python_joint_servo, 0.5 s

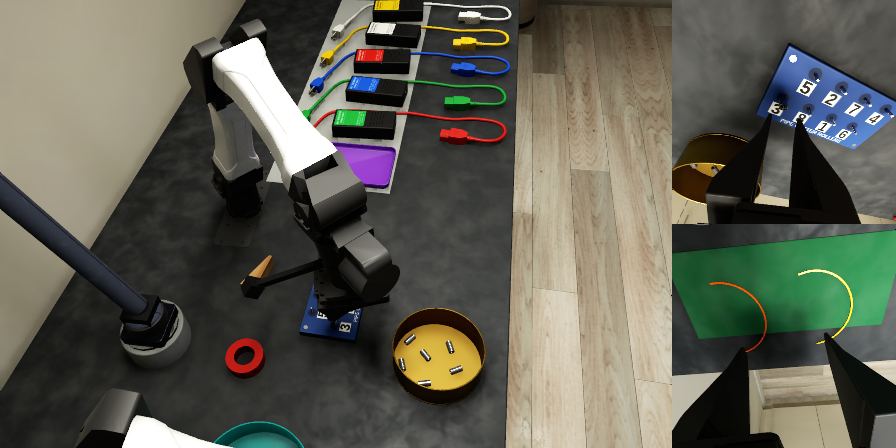R joints 1 24 76 80 90 -3, 395 -297 119, 0 1 -100, -6 100 1, 75. L joints 46 17 98 64 97 57, 277 52 62, 11 6 -99, -20 98 4, 24. Camera 422 -390 788, -17 63 -75, 98 16 -9
right.servo_j([0.011, 0.412, 1.331, 1.393, 1.563, -0.048])
right.gripper.move(0.075)
left.servo_j([0.803, 0.296, 1.704, 1.109, 1.696, 0.999])
left.gripper.move(0.024)

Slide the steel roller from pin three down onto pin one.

left.servo_j([0.780, 0.308, 1.798, 0.997, 1.644, 0.982])
